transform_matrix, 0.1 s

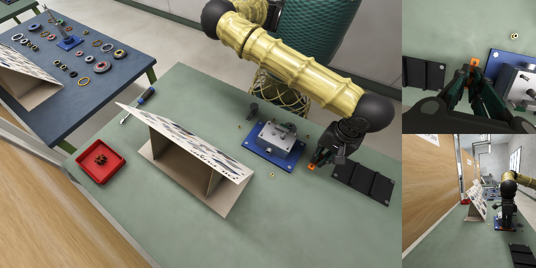R 741 176 79, 1 0 -100, -28 -96 -1, 10. Base. Camera 1121 -19 674, -44 -29 -85, -43 90 -8
matrix: 0.960 -0.281 0.007 0.741 -0.281 -0.960 0.005 0.176 0.005 -0.006 -1.000 0.079; gripper: 0.010
base: 0.000 0.000 0.000

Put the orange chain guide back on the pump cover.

matrix: 0.968 -0.252 0.007 0.735 -0.252 -0.968 0.005 0.148 0.005 -0.007 -1.000 0.116; gripper: 0.000
